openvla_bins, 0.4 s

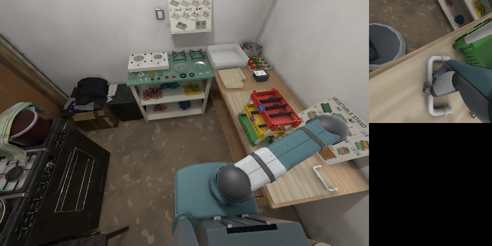R 608 288 901, 26 89 38, -34 -29 90, 0, tips 23 47 118, 20 41 64, 5 40 108. Base. Head -4 58. Camera 935, 0 -54 -84

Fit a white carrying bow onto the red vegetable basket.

130 133 125 128 159 178 0 128 128 128 128 128 128 128 128 128 128 128 128 128 128
